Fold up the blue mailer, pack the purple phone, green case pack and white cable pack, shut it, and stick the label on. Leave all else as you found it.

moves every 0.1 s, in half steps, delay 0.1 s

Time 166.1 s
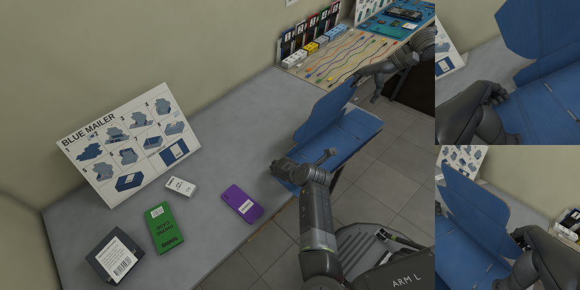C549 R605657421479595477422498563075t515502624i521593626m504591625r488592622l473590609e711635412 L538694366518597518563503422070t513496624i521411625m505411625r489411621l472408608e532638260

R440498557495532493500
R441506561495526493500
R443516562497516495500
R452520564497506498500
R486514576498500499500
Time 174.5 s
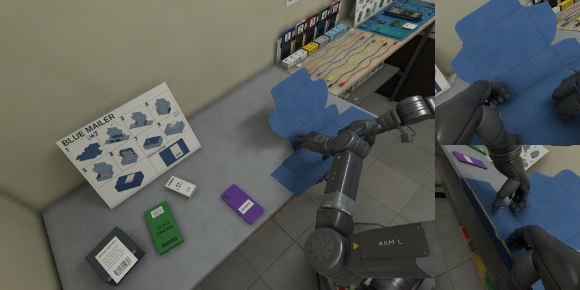C549 R600695390490599497405491531070t515504624i521589625m504588625r488590622l472592608e705654398 L565690389507598520559512420073t515498624i521410625m504409625r487409621l473410609e543653287

L495502503
Rm500514501 L493504505i500498500
L493504505
Rm500512502
Rm500510502
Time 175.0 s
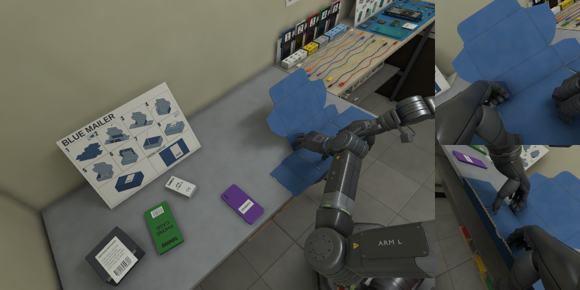C549 R600695390490599497405491531071t515504624i521589625m504592625r488590622l472592608e705654398 L564690389507598520559512420074t515498624i521408625m504409625r487409621l473410609e543653287

Li500499500
Rm500509502 L497500500t500498500i500501500m500501500r500501500l499499500
R502518501487500490500 L492492478498500499500t500496500i500502500e485488480
R500514503477502487500m500508503 L484484446t500491500i500504500m500502500e475480452
R499512504470502484500 L464480436502500497500t500499500i500502500m500501500r500501500e466472430
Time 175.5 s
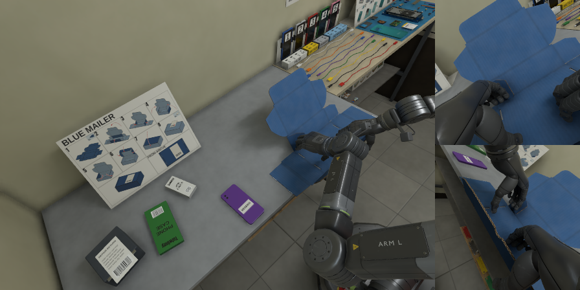C549 R600695390490599494405493531071t515505624i521589625m504592625r488590622l472592608e705654398 L564689386507598519559512420070t515495624i521410625m504410625r487409621l472409609e542652286

R499512504468502482500 L443482447507500495500t500502500
R501514506467500484500m500508502 L430464462506500492500
R501516506467500484500m500507502 L431434471504502488500
R502516504465500483500 L450418470506502492500
R502516501465500483500 L473424466509498505500
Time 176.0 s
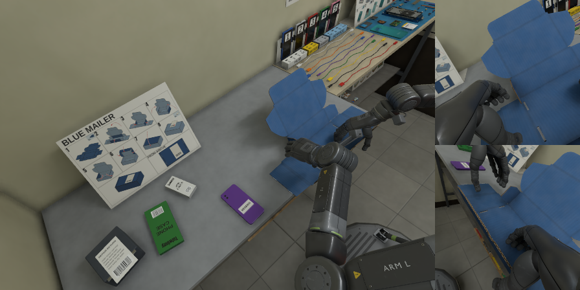C549 R599692391496596472406506533070t515504624i521589625m505590626r488590621l472592608e702651402 L550679375512596524560512421069t515495624i521411625m504411625r487410621l472409609e533642270

R504516498474500484500m499508502 L501450467513496518500
L518472471517494527500
R506522492490500490500r498500501 L530488475518494532500e521524476
Rt500499500 L534492476518494535500e527532483
R505524491492498491500r498500502 L535494479518494535500e532536485
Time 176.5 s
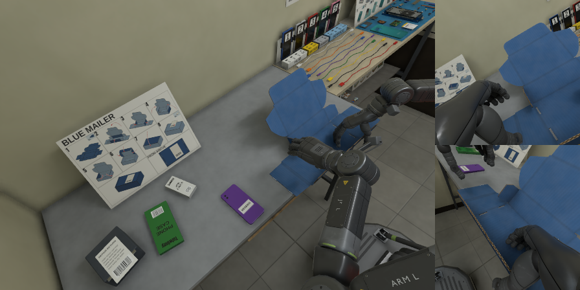C549 R599691392499592462406513533070t515504624i521589625m504590627r488590621l472592608e700650404 L552669367493593536558533426069t515495624i521411625m504411625r487410621l472409609e533640261

Rm499507500 L535498479519494533500e538542484
L533504481519494533500e541542484
L533516481519494533500e545544482
R506524492t500501500m499507499 L525546484514494527500e543536481
Rt500505500i500498500m500501499r499496501l500496501 L515580491508496516500e538530484
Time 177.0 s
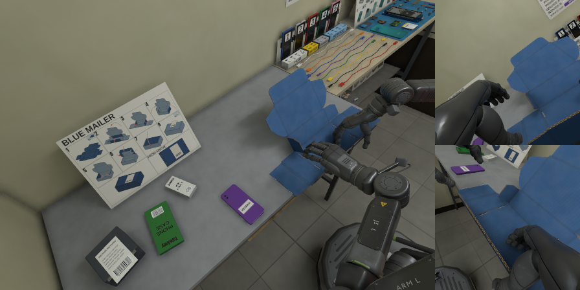C549 R599691392499592462406513532072t515504624i521589625m504592626r488590621l472592608e700650404 L560669362466580550548560437069t515495624i521411625m504411625r487410621l472409609e542649257

Rt500510500i500496500m500498499 L493574512
Rt500512500i500494500m500495499 L470540535
Rt500506500i500497500 L462506554498500499500
Rt500504500i500496500m500495500r499492501l500495500 L473498560495500496500
Rt500496500i500503500m500498500r499501501l500498500 L489498562495500496500
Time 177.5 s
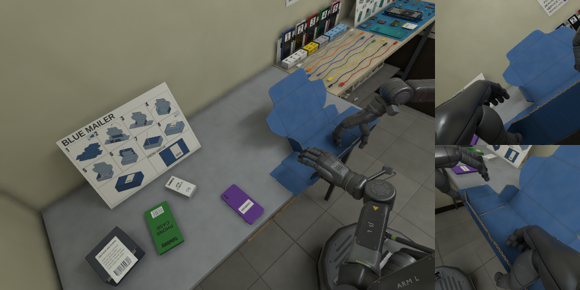C549 R599691392499592462406513532058t515514624i521584625m504590625r488589620l472588609e700650404 L556680368462577551546563438071t515496624i521411625m504411625r487410621l472409609e546654258

Rt500492500i500504500r499500502l500504499 L503498561495500496500e504514559
Rt500491500i500506500m500501500r499501502l501505500 L514500552495500496500e506514556
L521498545495500496500
Rt500497500r498500502 L524500537495500496500t501498501
Rl500502500 L529500534t502498501
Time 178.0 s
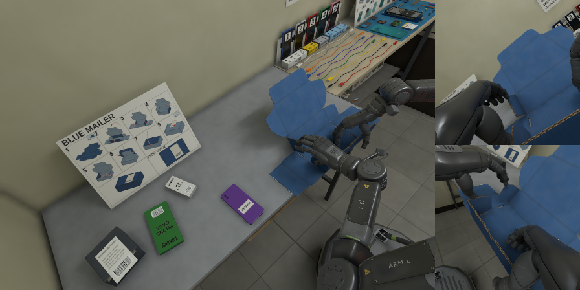C549 R599691392500592462406513532069t515505624i521589625m504589625r489589620l473590609e700650404 L558680381464581547548559435071t513497624i521411625m504411625r487410621l472409609e547657272

Rr497501503 L536502526498500499500t503498501
L539502518498500499500t503499500
L528500510
L515500504
Rt499500500r497501503 Lt501501500
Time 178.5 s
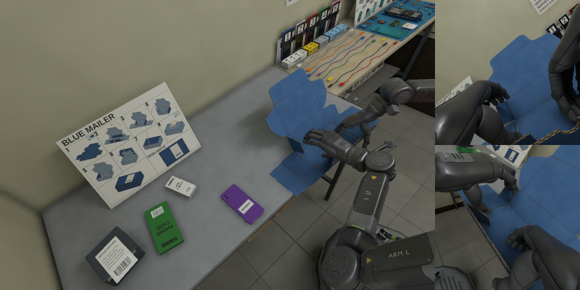C549 R599691392499592462406513532070t516504624i521589625m504589625r488589621l473590609e700650404 L566680385466582546549558434068t515494625i521411625m504411625r487410621l472409609e553661279

Lt501502500
R506524492
R507526491495498491500r497502502 L490500500
R509528489502498494500 L464502497502496501500t500502499
R509530489508498496500 L445500489502492501500e477484481
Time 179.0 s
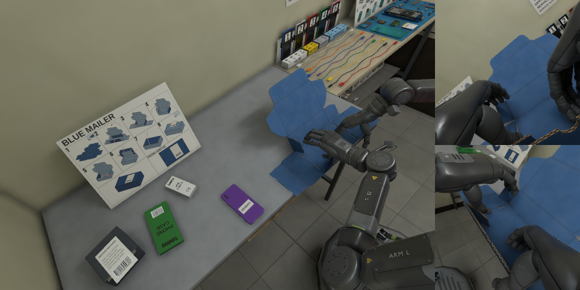C549 R599691392499593464406512532070t515504624i521589625m504589625r488589622l473590609e700650404 L565680385465582546549558435069t516495625i521411625m504411625r487410621l472409609e553661279

R507528491505498494500r496503501 L447500473503494502500e473480466
R506526492 L463500453506498505500e475478447
L476506424508500506500t499500500
L488510403511500509500
Rt500501500 L509518395519500515500
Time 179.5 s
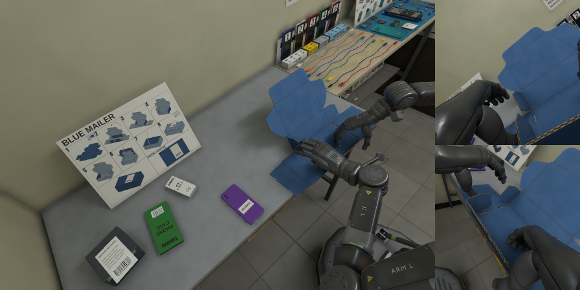C549 R599692391497595470406508532070t515504624i521589625m504589625r487589622l473590609e701650403 L555681373461578549549562439070t516496624i521411625m504411625r487410621l472409609e547657268

Rr497504501 L525534405525500520500e522492415
L524566435522500517500e529506451
L506580477514500511500
R504522498486500489500r498503501 L478560521
R504522501479500488500 L464518545
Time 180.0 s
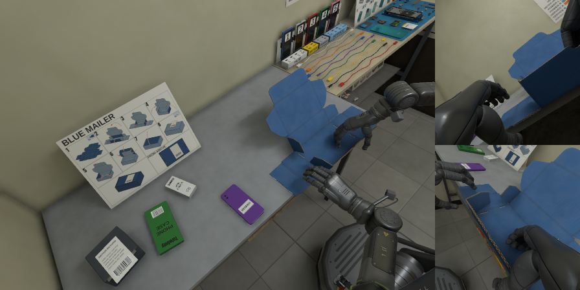C549 R599692391497595470406508532070t515504624i521589625m504589625r487590621l473590609e701650403 L558693357452564560540577450070t515496624i521411625m504411625r487410621l472409609e552656251

R504520501476500486500 L470478538
R506520499476502486500 L480460515498502499500
R507520495476502486500 L468452492498504496500
R507522495477500487500r497505502 L442456480499506494500e449442467
L422464466501506493500t499497501e445426456
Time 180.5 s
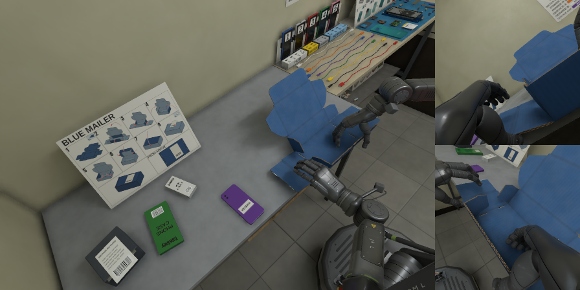C549 R599691392500591458407515533070t515504624i521589625m504589625r488590621l473590609e700649404 L550687362454565560540576449072t515498624i521411625m504411625r487410621l472409609e549654253

Rt500499500 L419470466497504490500e451426459
L447462489495498483500t499496501e465446477
L479448517494496475500t500496500
Rt500501500 L497442533492496471500
Rr496505502 L496448530493496474500
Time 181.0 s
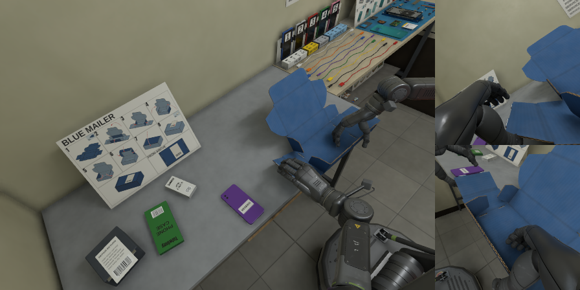C549 R598690392500590456407516532071t515504624i521589625m504589625r488590621l473590609e699649405 L539677359464572559550568447071t515497624i521411625m504411625r487410621l472409609e538640247

Rr496505502 L498468519t500496500
Lt500496501
L499500504498500499500
hold
hold
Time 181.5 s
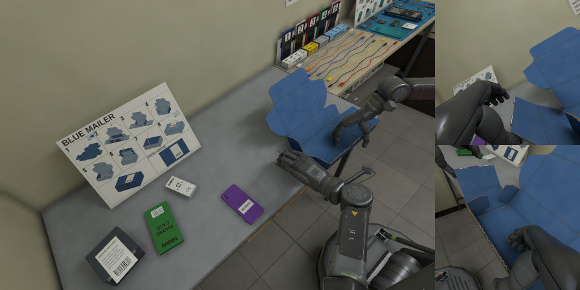C549 R598690392500590456407516532070t515504624i521589625m504589625r488590622l473590609e699649405 L539672361470577556557562446070t514496625i521411625m504411625r487410621l472409609e536638249

hold
Lt501497500e509512495
Rt499501500 L499500504e527528486
Le542540480
Le549544477
Rr495505502 Le553546481
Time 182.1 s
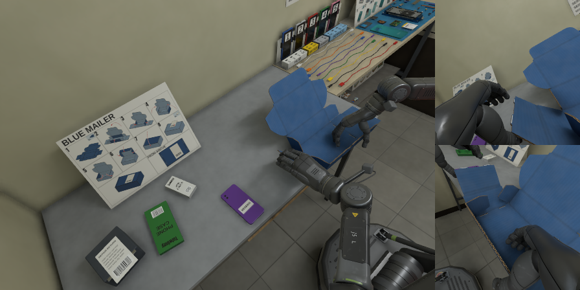C549 R598690392500590456407516532070t515504624i521589625m504589625r488590622l473590609e699649405 L539672361470577556557562446068t515494625i521411625m504411625r487410621l472409609e540642247

Lt501499500e558548482
Le562548486
Lt501500500e567548490
R509528492t500500501r496505501 Le570546492
L498500503e554534497
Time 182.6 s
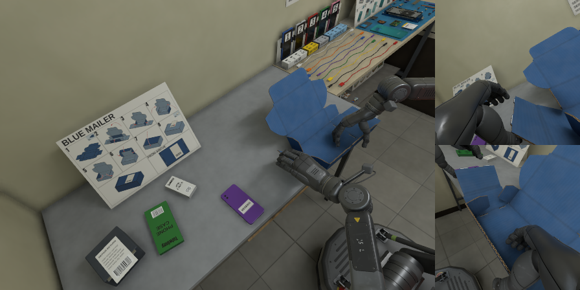C549 R598690392500590456407516532070t515505624i521589625m504589625r487590622l473590609e699649405 L539672361470577556557562446069t515495624i521411625m504411625r487410621l472409609e554653243

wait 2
Rt500501500 Lt501500500
hold
Rt500501499
L497498508501502493500t501505500i500495500m500495500r500496500l500496498
Rt500501499 L492496517502504481500t501512500i500491500m500490500r500491500l500492497
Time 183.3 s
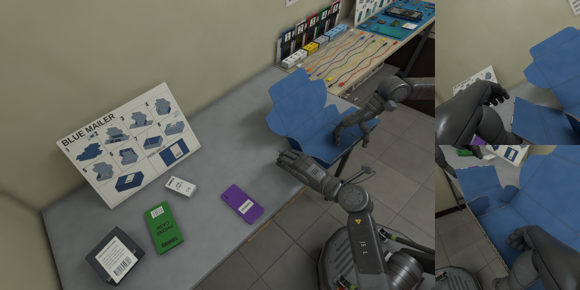C549 R598690392500590456407516532070t515504625i521589625m504589625r487590622l473590609e699649405 L539672361471577556557561446070t515496624i521411625m504411625r487410621l472409609e561658242

Rr496504501 L487494526502506471500t502513499i500491500r500491500
L485492532502508466500t502509499l500493497
L485492532500508464500
L485492529500508464500t501501500
L486494527499508466500t501498501
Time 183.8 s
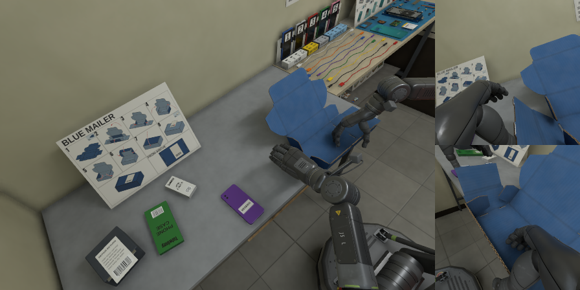C549 R598690392500590456407516532070t515504624i521589625m504589625r487590621l473590609e699649405 L537670367494581559568546443095t516511623i521401625m504401625r487401621l473401605e552653246

Rt499501501 L488492528500510464500t501497501
L488492528500510464500t500496501
L486492530502508466500t500496501
L486496527502506466500t500496501
L486504524502504466500
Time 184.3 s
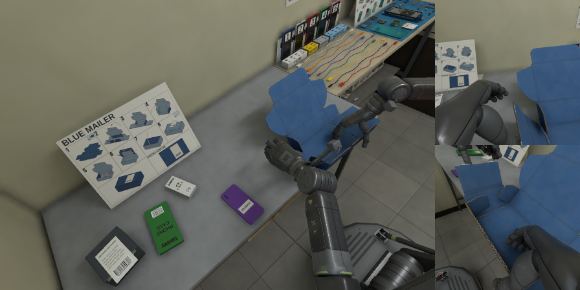C549 R598690392500590456407516532070t515504625i521589625m504589625r487590621l473590609e699649405 L535669374522578559574526438092t515508624i521401625m504401625r487400621l473400605e541646251

Rt500501500 L485508522500504464500
L485512522500502464500t502498500
L485512522502502466500t502498500
Rr496504502 L487512520503502464500
L487512520503502464500
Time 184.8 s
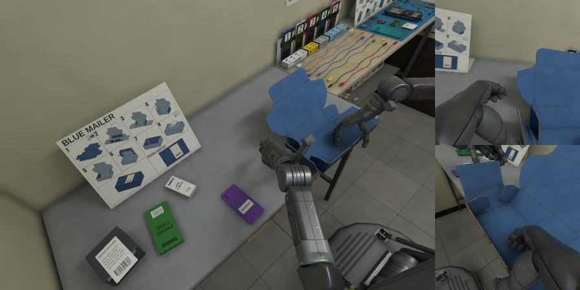C549 R598690392500590456407516532070t515504625i521589625m504589625r487590621l473590609e699649405 L533671378546567559576505435089t515505624i521401625m504401625r487400621l473400605e535641256

L487512520500500464500
L487514520500500464500
L488512521500502464500
Rr497504502 L488512521502500466500t502500500
L491512518505496465500e504512521
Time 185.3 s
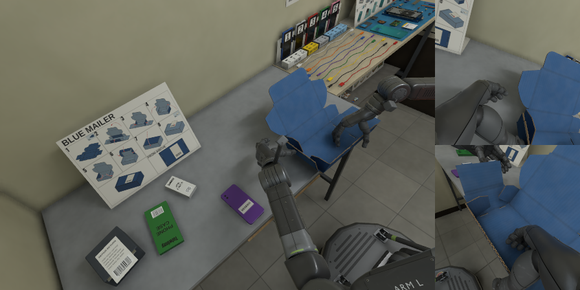C549 R598690392500590456407516532070t515504625i521589625m504589625r487590621l473590609e699649405 L531673383565549558573482434089t515505624i521401625m504401625r487400621l472400605e532639261

L492512517506494467500e510518516
L493514515505492468500
L493514515503492467500
L493514515503492467500
L493514515505492465500t502500501
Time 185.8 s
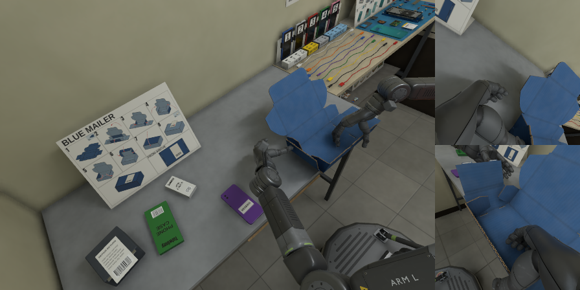C549 R598690392500590456407516532070t515504625i521589625m504589625r488590622l473590609e699649405 L529675386572527564569465436089t515505624i521401625m504401625r487400621l473400605e535644266

L495514516506492467500
Rr496505502 L502512520504498473500
Rt500502499 L517508527501510483500t501499500
L529502534499518494500t500499500
Rr496505501 L535502536498522496500
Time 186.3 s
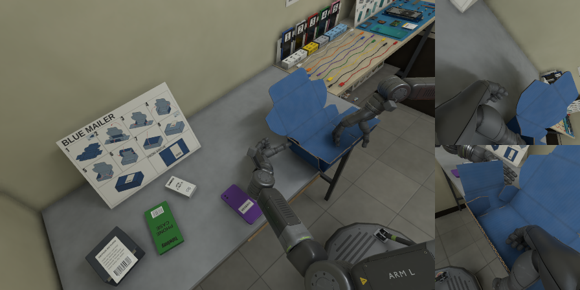C549 R598690392500590456407516532069t515505624i521589625m504589625r488590622l473590609e699649405 L531677391577508563559453434090t517506625i521401625m504401625r487400621l473400605e540650272

L537502537498524499500t499499500
L537502537498526499500
Rt500499501 L540504537500526500500
L540504537499524502500t498499499
Rr495505501 L542504521501522506500
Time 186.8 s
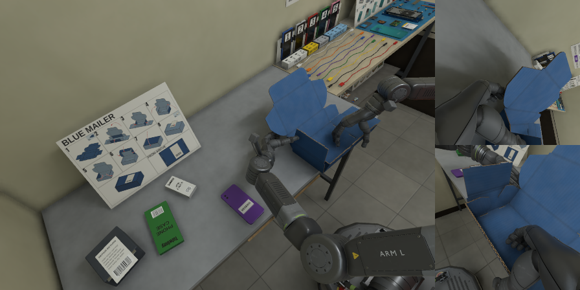C549 R598690392500590456407516532069t515505624i521589625m504589625r488590622l473590609e699649405 L540677399589507546543452424090t517506625i521401625m504401625r487400621l473400605e541650286

L542498490506516512500
L544496458509506520500t498499500
L545492441513496528500e494506401
Rt499501500 L544488448516498525500e496502415
L535484472515510510500t498501500
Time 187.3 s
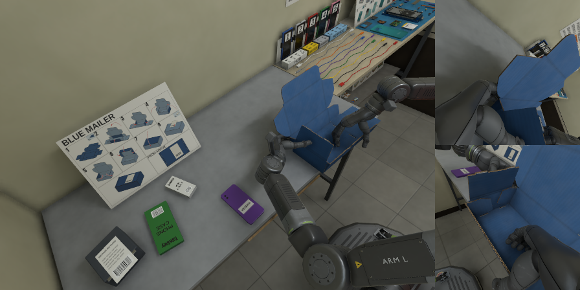C549 R598690392500590456407516532070t515504624i521589625m504589625r487590621l473590609e699649405 L551677392590518540544464418089t515504624i521401625m504401625r487400621l473400605e541651281

L528488497510512497500
Rr496505501 L528500512507498495500m500501501
L530512514503482502500t501501501
R511526493490500490500r496506502 L531518509504474514500t502501501m500502501r500503501
L525518504502472520500r500503501
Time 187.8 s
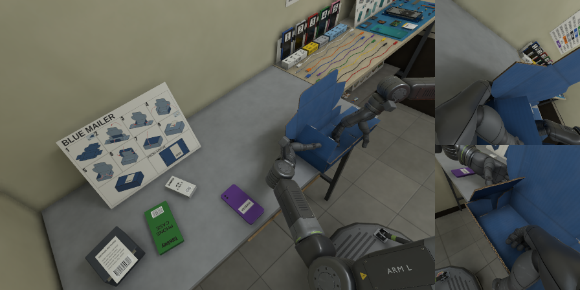C549 R598690392501590456407516532071t515504624i521589625m504589625r487589621l473590609e699649405 L557676391588519544548471417091t514507624i521401625m504400626r488399621l473399604e543653274

Rt500502500r496507502 L520518501500476523500t501500500m501500500l499500500
L514516498497482520500t500495501i500503501
L511516499495484522500t499490502i500506501m500501500
L511514499494484521500t499488502i500506501m500502500l499501501
L510514497490480523500t498490502
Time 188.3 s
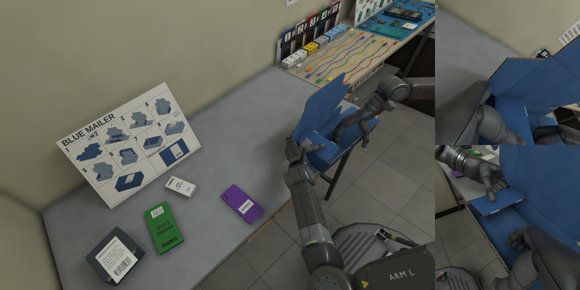C549 R598690392500590456407516532069t515505624i521589625m504589625r488589622l473590609e699649405 L559680391574535558566482427086t517504625i521405626m504401626r488400622l473399604e541651268

L505512497489478524500t498494501
L502512497487476526500t497498500i499501500r500501500l499500500
Rt500499500r495508501 L498510499486474524500t497499500
L495506503487470523500l500498499
L491504505487468520500t497500500i499500500
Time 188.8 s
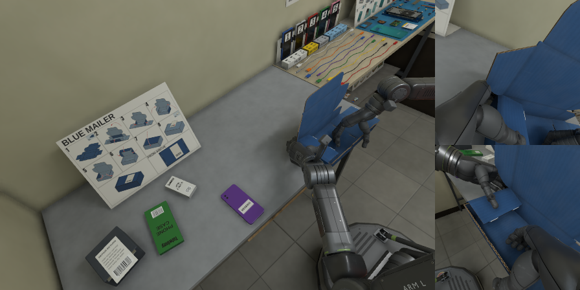C549 R598690392500590455407516532069t515505624i521589625m504589625r488589622l473590609e699649405 L559682390555552565580489441082t518501626i521405626m504402626r488400622l472399604e553661265

Rr495508501 L488502506488468518500t497500500i500499500
Rr495508501 L489502504486468517500m500499500e564534528
L492504501482468516500t497496500i500501500e556528532
L494504501478470515500t497493501i500502500m499500500r499501500
L496504499474472513500t497492501i500502500m500501500
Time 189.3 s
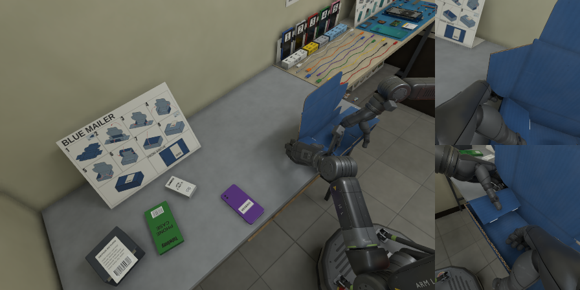C549 R599690392500590455407516532070t515504624i521589625m504589625r488590621l473590609e699649405 L556683390531565569593494464087t518505625i521405626m504402626r488400622l472398604e569670270

Rr494508501 L498504499474474513500t497494501r500501500
L498504499476474511500t498497500i500499500e529508546
L498502499478476511500t498499500i500497500m500499500r500499500e514502540
Lt498500500i500496500
Lt498503499i500496499m500498499l500503501
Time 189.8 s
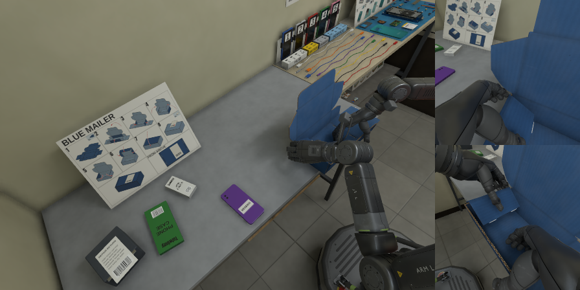C549 R599690392500589455407516532070t515504624i521589625m504589625r488590621l473590609e699649405 L556683388511579560599498484086t517503625i521404626m504402626r488401622l472398604e577672280

Lt498503499m500499500
Li500499500
L496506502t498499499i500503500m500503500r500502500l500512504
L498512499494492501500t498493500i500509500m500508500r500508500l500519505e495498506
L499518494488484498500t498487500i500512500m500511500r500512500l500522503e488496516
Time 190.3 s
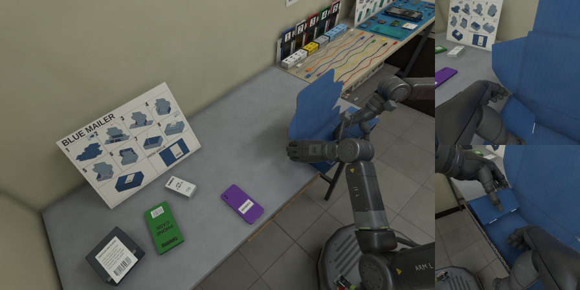C549 R599690392500589455407516532070t515504624i521589625m504589625r488590621l473590609e699649405 L556684388510580560599498485087t517505624i521403625m504403625r487402622l472408607e577672281

L499514494484480498500t498486500i500512500m500512500r500512500l500515501e482492526
L499508494484480498500t498487500i500512500m500512500r500512500l500512500e479492532
Rr493508501 L501502498483478499500t499487500i500512500m500512500r500512500l500512500e480488538
L502502497483478499500t499492501i500512500m500512500r500512500l500512500e483488540
L501500498483478499500t499501500m500512500r500512500l500506500
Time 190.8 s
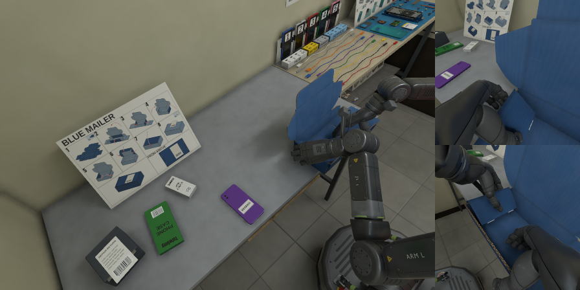C549 R599690392500589455407516532070t515504624i521589625m504589625r488590621l473590609e699649405 L557686386502586550600496503055t516492624i521422626m504422626r487422622l472433609e573671287

L503502500484480498500i500498500m500512500r500512500l500505500
R508528493 L507500501484480498500m500513500r500512500
L507500501484480498500m500512500r500512500l500503500
L506500502486480499500t499490500i500508499m500500499r500500499l500493500
L506502502486480499500t499488500i500510499r500496500e512492543
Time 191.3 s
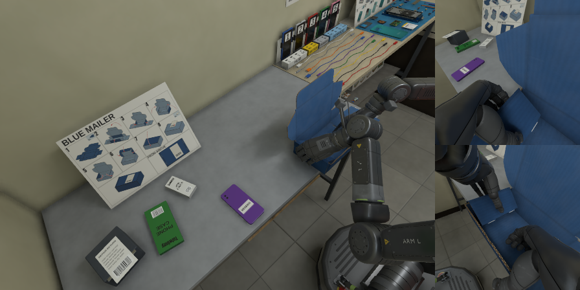C549 R599690392500590455407516532070t515504624i521589625m504589625r487590621l473590609e699649405 L558686385495592538598496521051t517494624i521422626m504436627r487440622l472440609e575669297

L508502503488486498500t499486499i500511499m500502497r500497500l500496500
L503500505t500489499i500509499m500507497r500502500l500502500
Rr494509501 L502504504497500500500t500489499i500511498m500509497r500504500l500504500
L500510503498502503500t500490499i500511498m500510497
L499514502498502503500t500490499i500511498
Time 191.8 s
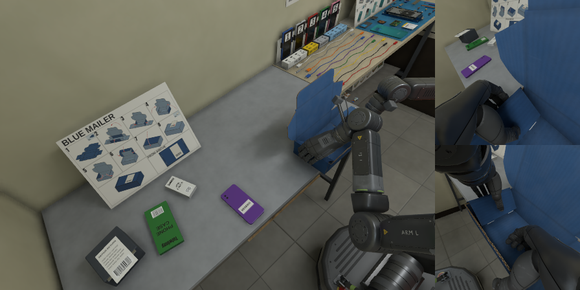C549 R598690392500590456407516532070t515504624i521589625m504589625r487589622l473590609e699649405 L558686385492594532596498529037t516484624i521429625m504435625r487439622l472437609e577668304

L498516499495500503500t500491499i499511498
L498518499495500503500t500491499m500507498
L499516502t500488498i499513497m500509498r500503500l500503500
L497516500498502503500t500488498i500513497m500509498r500504500l500504500
L497516500495502503500t501488498i500513497m501509498r500504500l500504500
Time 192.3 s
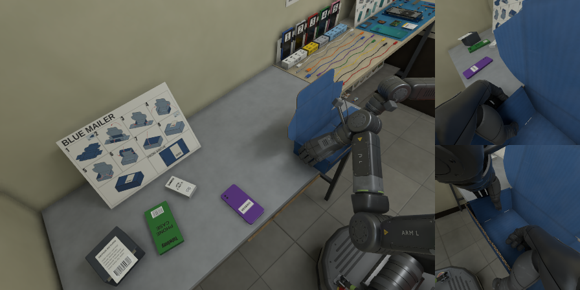C549 R599690392500590456407516532070t515504624i521589625m504589625r487590621l473590609e699649405 L558688384489595529595502530023t516476623i520436625m504442624r487441622l472439609e577668303

L497514500t502487497i500513497m501508498r500504500l500504500
L498510503496502502500t502487497i500513497m500508498r500504500l500504500
Rr494509501 L498510503t502486497i500513497m500508498r500504500l500504500
Lt501484496i499514496
Lt501482495i499514495
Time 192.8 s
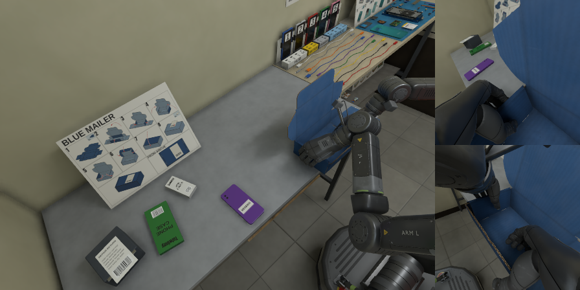C549 R599690392500590456407516532070t515504624i521589625m504589625r487590621l473590609e699649405 L557689383486595527595506529014t516473623i521441625m504447624r487447622l472445609e576668303

Lt501481494
Lt502480494i499514495m500507497
L500512503t502479493i499515494
hold
Lt503478493i499520493m501512496r500504500l500504500
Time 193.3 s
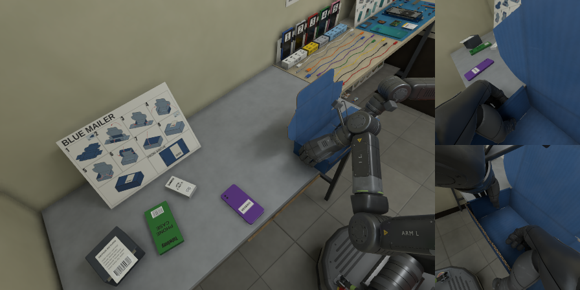C549 R599690392500590456407516532070t515504624i521589625m504589625r487590621l473590609e699649405 L556689383486595527595506530005t516465622i520443624m503449624r487448622l472446609e576668303

L502508504i499520493
Lm502511496r500504500l500504500
Lt501486495i504514495m503506498
Lt501490497i504511496m502504498
Lt499494499i503510497m501503499
